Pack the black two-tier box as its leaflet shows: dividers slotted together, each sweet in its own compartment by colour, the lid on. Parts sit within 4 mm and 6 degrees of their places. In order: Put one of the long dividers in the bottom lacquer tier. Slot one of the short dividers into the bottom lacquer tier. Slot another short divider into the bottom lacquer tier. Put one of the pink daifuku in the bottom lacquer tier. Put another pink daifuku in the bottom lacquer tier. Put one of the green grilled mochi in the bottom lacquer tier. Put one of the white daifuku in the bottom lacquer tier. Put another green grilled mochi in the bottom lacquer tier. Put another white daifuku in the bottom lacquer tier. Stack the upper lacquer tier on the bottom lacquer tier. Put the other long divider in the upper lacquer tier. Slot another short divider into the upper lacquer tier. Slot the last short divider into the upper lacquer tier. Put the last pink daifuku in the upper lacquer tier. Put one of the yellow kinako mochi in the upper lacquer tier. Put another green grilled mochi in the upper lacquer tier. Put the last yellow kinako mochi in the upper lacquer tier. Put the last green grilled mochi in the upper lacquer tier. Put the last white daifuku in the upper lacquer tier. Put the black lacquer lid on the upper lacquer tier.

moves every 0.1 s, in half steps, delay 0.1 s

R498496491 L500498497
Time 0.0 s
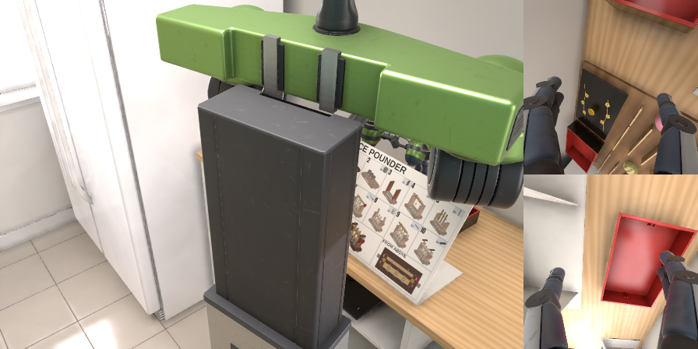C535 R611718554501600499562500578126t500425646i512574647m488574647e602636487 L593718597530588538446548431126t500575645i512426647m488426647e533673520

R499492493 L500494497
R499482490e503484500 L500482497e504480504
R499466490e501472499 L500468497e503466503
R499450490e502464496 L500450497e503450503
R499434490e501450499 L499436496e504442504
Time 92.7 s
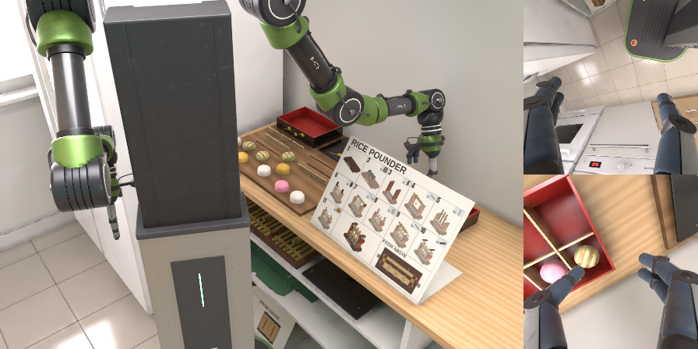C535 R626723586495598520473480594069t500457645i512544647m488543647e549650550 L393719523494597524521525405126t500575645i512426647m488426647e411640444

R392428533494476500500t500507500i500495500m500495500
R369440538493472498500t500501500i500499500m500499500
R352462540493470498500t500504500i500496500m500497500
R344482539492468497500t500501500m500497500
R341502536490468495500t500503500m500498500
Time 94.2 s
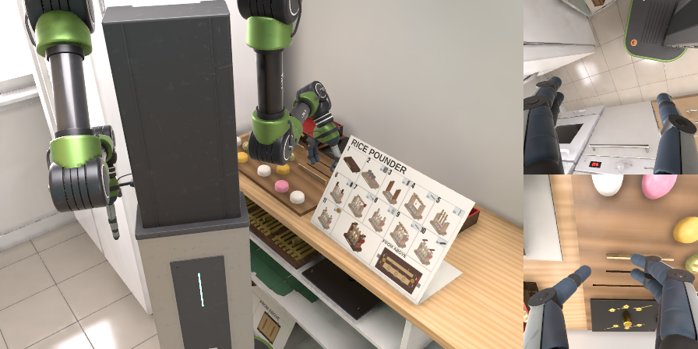C535 R546724591499600501428498569054t500464645i512535647m488535647e504665522 L393719523494597524521525405126t500575645i512426647m488426647e411640444

R401534409499488499500
R423528424500490500500
R443520441499492501500
R466512463
hold
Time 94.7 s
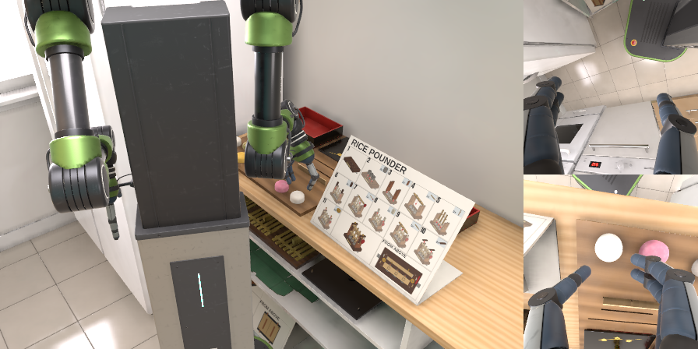C535 R527731574500600500422500562054t500464645i512535647m488535647e503661500 L393719522495597524521525405126t500575645i512426647m488426647e411640444

hold
R499502499
hold
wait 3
R500502500
hold
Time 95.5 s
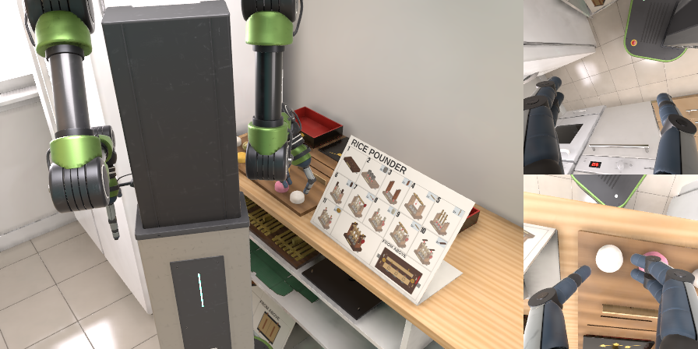C535 R526732572500600499422500562054t500464645i512535647m488535647e503661500 L393719522495597524521525405126t500575645i512426647m488426647e411640444

hold
hold
R501516499
R503530497501500499500
R503538497
R501536499
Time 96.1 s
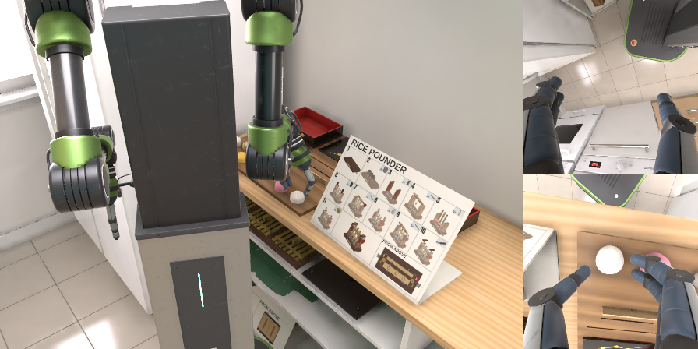C535 R526735572500600499422500562054t500464645i512535647m488535647e503661500 L393719522495597524521525405126t500575645i512426647m488426647e411640444

R500526500
hold
hold
Rt500504500i500496500m500496500
Rt500505500i500495500m500495500
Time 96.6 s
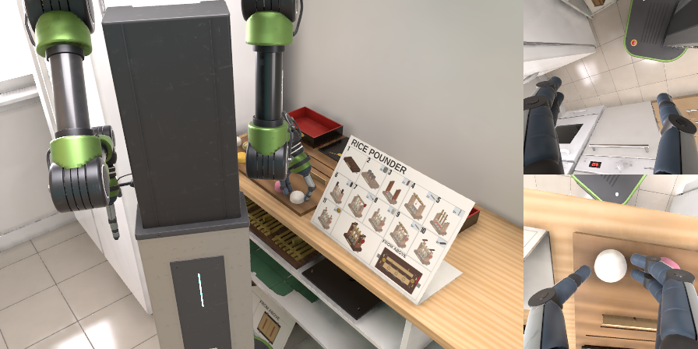C535 R526739572500600500422500562054t500464645i512535647m488535647e503661501 L393719522495597524521525405126t500575645i512426647m488426647e411640444

Ri500495500m500495500
Rt500505500i500495500m500495500
Rt500505500i500495500m500495500
Rt500505500i500495500m500495500
Rt500505500i500495500m500495500
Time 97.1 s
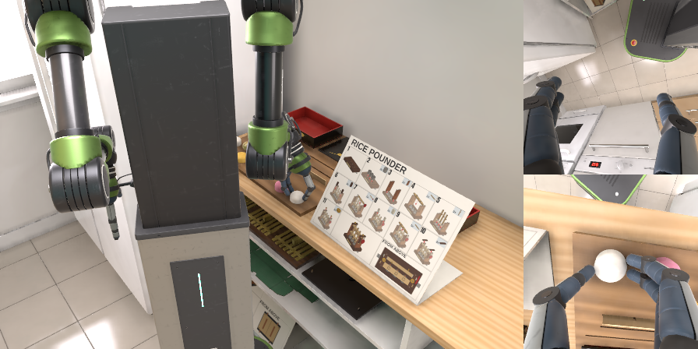C535 R526739572500600500422500562041t500470645i512529647m488529647e503661501 L393719522495597524521525405126t500575645i512426647m488426647e411640444

Rt500500501i500495500m500495500
Rt500502499i500498499m500498499
Rt500506498i500496499m500496499
Rt500508498
Ri500495499m500495499
hold
